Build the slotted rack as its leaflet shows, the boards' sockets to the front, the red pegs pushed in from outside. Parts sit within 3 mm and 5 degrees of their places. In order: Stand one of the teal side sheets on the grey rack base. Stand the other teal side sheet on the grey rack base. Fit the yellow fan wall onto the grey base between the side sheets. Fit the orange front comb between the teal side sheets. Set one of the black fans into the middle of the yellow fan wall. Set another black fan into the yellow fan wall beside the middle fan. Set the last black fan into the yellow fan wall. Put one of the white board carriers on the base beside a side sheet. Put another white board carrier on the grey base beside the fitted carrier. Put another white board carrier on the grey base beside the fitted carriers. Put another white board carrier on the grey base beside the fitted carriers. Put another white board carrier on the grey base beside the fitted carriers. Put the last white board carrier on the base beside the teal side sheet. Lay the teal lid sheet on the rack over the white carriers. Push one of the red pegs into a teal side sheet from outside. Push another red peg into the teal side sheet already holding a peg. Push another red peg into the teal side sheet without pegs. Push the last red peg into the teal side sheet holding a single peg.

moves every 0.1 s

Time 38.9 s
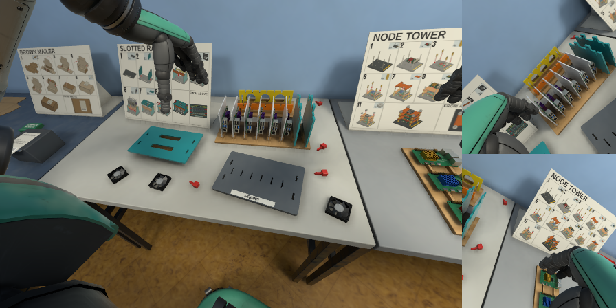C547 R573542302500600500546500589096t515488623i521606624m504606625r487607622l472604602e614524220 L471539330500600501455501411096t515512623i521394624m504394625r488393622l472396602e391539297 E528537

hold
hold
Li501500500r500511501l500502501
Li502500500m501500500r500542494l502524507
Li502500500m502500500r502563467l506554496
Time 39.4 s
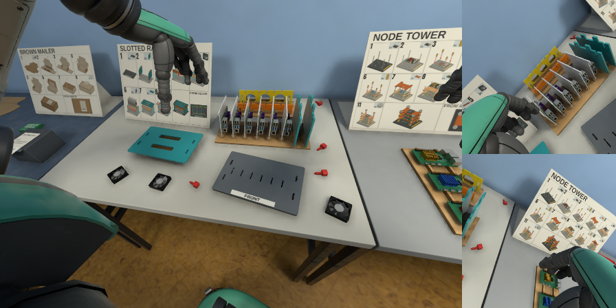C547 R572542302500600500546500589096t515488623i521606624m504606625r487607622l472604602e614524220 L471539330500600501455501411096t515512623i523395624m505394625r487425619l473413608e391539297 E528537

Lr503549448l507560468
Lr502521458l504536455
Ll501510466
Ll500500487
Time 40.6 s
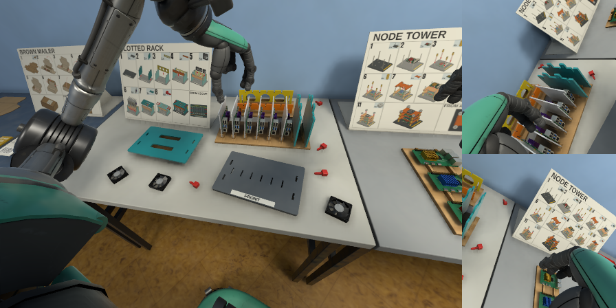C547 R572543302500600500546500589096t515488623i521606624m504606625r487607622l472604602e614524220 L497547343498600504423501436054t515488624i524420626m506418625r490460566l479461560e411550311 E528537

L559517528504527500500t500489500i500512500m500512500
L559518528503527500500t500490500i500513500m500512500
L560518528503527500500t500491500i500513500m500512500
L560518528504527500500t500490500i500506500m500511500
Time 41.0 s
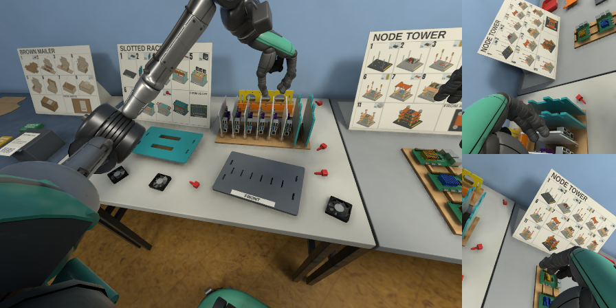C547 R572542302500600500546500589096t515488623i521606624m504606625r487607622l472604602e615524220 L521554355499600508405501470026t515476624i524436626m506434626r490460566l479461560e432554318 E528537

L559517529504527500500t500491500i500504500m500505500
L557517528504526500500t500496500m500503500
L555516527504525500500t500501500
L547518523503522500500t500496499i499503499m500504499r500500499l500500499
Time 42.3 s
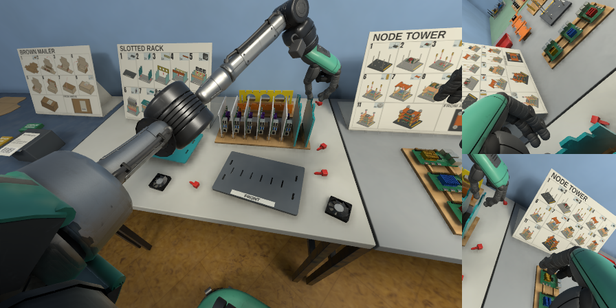C547 R572543302500600500546500589096t515488623i521606624m504606625r487607622l472604602e614524220 L552570370502599514402500519014t515468624i523439625m506439625r490460567l479461560e470546318 E528537

L498510501501500500500
L497516501
L498518501
L498515501
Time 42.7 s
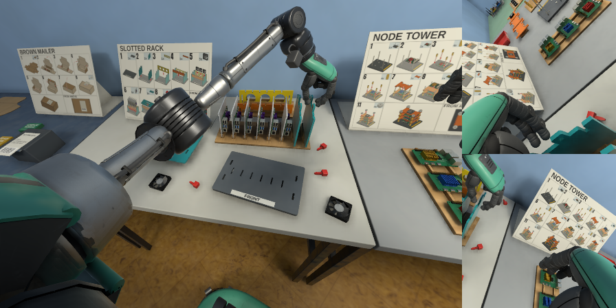C547 R572543302500600500546500589096t515488623i521606624m504606625r487607622l472604602e615524220 L552575371502599514402499519014t515468624i523439625m506439625r490460567l479461560e468549318 E528537

L499512500501499500500i500499500m500501500
L499508500t500495500i500504500m500505500
L500505499500500500500
Lt500495500i500504500m500506500
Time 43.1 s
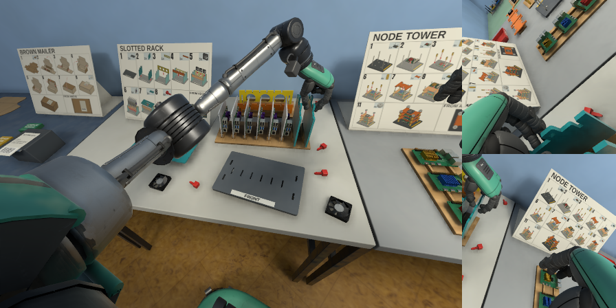C547 R572543302500600500546500589096t515488623i521606624m504606625r487607622l472604602e615524220 L551579371502599515402499518007t515464624i523442625m506443626r490460567l479461560e467551318 E528537

Lt500495500i500504500m500505500
L500500500i500504500m500505499
Lt500501500i500504500m500500499
Li500505500
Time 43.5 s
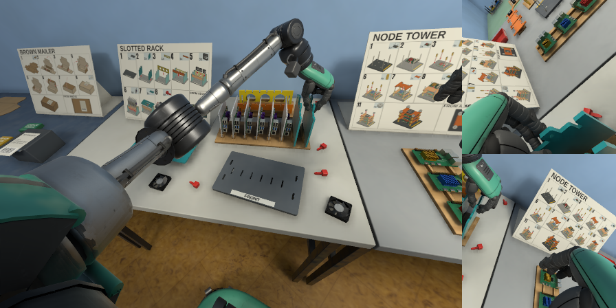C547 R572543302500600500546500589096t515488623i521606624m504606625r487607622l472604602e614524220 L552579371502599515402499518003t515463625i524445625m506446626r490460567l479461560e468551318 E528537

Lt500492498i500501500m500504499r500500499l500500499
Lt501486496i499502498m500506498r500500497l500500497
Lt502482494i499504497m500507497l501500497
Lt501485495m499508496r500500497
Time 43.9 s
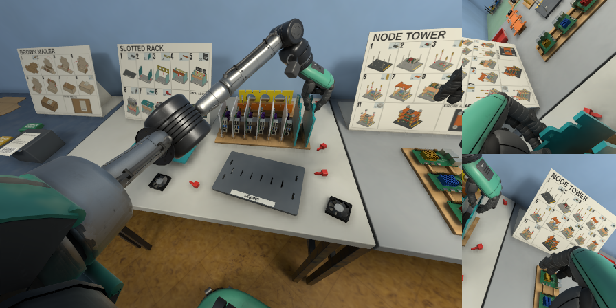C547 R572543302500600500546500589096t515488623i521606624m504606625r487607622l472604602e614524220 L551579371502599515402499518001t515461625i524446625m506446626r490460564l479461558e467551317 E528537

L500493499i499506498m499508496r500500497l501499497
L500484498r500500497
L502473488500501500500r500500497l500500498
L506467473500502500500r500500497l500500498
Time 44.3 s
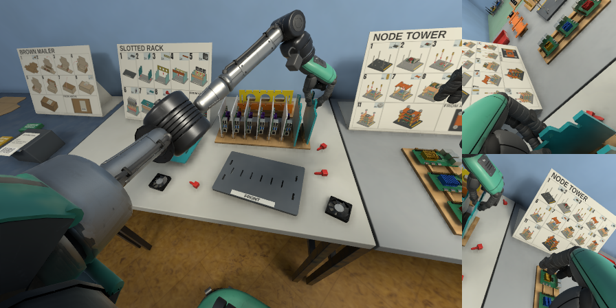C547 R572543302500600500546500589096t515488623i521606624m504606625r487607622l472604602e614524220 L552574369502599515402499519000t515461625i524446625m506446626r490460561l479460555e467550318 E528537

L510473457500504499500e491502502
L513486445499505498500r500499497l500499498
L507498438498506498500
L498501436498506498500
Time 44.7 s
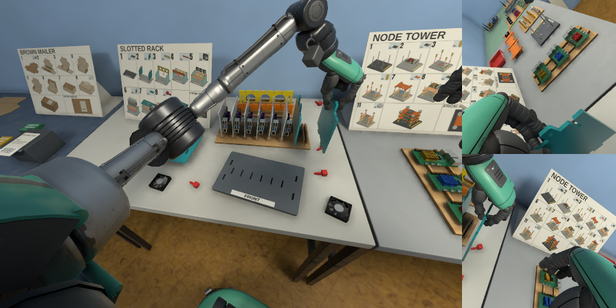C547 R572543302500600500546500589096t515488623i521606624m504606625r487607622l472604602e614524220 L556567349505599514403501525000t515461625i524446625m506446626r490459557l478459552e463554318 E528537

L482501441498506499500t502486495r500499499l500499499
L467500447498506498500
L457500456498506498500
L454501463498506499500m500508496r499498499
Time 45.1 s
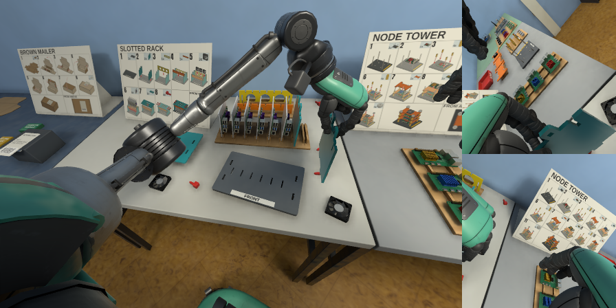C547 R572543302500600500546500589096t515488623i521606624m504606625r487607622l472604602e614524220 L546567327509599513406505533000t516461625i524446625m506446626r490459556l478458551e449563317 E528537

L459505471498505499500
L468511478
L480514487499502500500
L490514494e485504496
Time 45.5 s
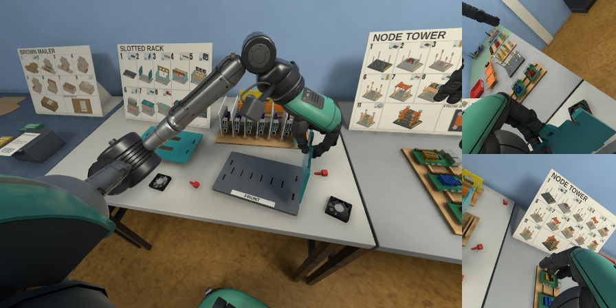C547 R572543302500600500546500589096t515488623i521606624m504606625r487607622l472604602e615524220 L532571317511599511407506537000t516461625i524446625m507446626r490457556l478458551e436568313 E528537

L497511498
hold
hold
hold
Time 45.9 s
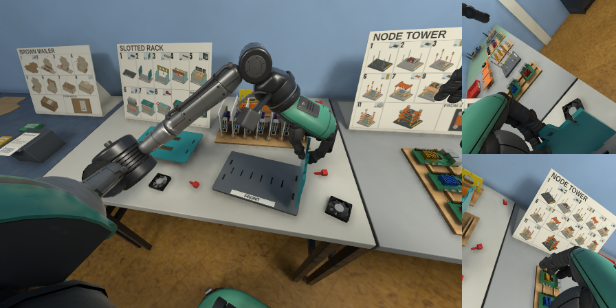C547 R572542302500600500546500589096t515488623i521606624m504606625r487607622l472604602e614524220 L532574316511599511408506538000t516461625i524446625m507446626r490457556l478458551e434569313 E528537

L499500500
L499503501501501501500
L499506502502502502500
L499507503503503502500
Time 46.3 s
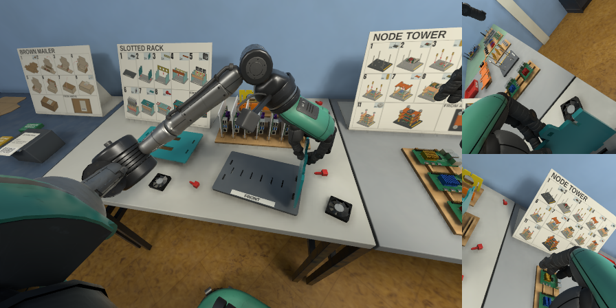C547 R572542302500600500546500589096t515488623i521606624m504606625r487607622l472604602e614524220 L531575317510599512408504539000t516461625i524446625m507446626r490457556l478458551e434569313 E528537

L499505502
L500503501
hold
hold
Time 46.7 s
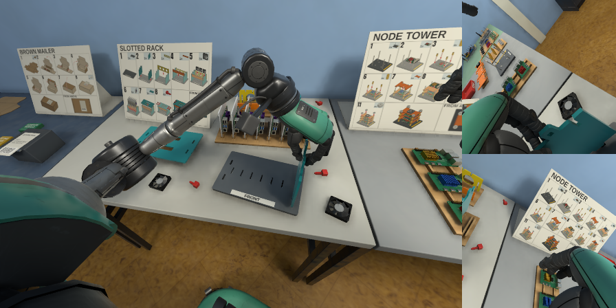C547 R572542302500600500546500589096t515488623i521606624m504606625r487607622l472604602e614524220 L531577318509599513409503541000t516461625i524446625m507446626r490457556l478458551e434569312 E528537

hold
L499500499
L499501499m499509495
hold
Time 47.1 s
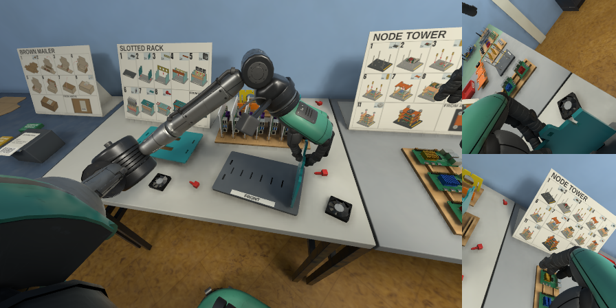C547 R572542302500600500546500589096t515488623i521606624m504606625r487607622l472604602e614524220 L531577318509599513409503541000t516461625i524446625m507446626r490457556l478458551e433569312 E528537

hold
L500501499
L500503499
L500505500
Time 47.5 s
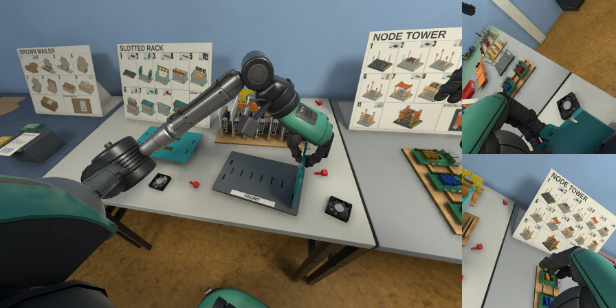C547 R572542302500600500546500589096t515488623i521606624m504606625r487607622l472604602e614524220 L531578317509599513409503541000t516461625i524446625m507447625r490457556l478458551e433569312 E528537

L500505500
L499507500
L500499500
hold
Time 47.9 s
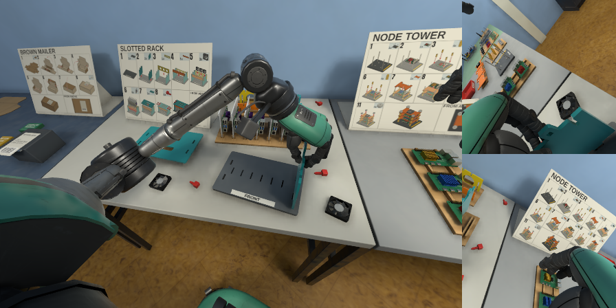C547 R572542302500600500546500589096t515488623i521606624m504606625r487607622l472604602e615524220 L531579318509599514409503541000t516461625i524446625m507447625r490457556l478458551e433570312 E528537

hold
hold
hold
hold
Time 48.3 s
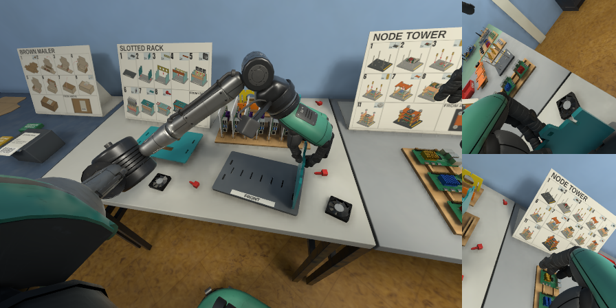C547 R572542302500600500546500589096t515488623i521606624m504606625r487607622l472604602e615524220 L531578318509599513409503541000t516461625i524446625m507447625r490457556l478458551e433569312 E528537

L499498500
L499496500
L500496500501501500500
hold
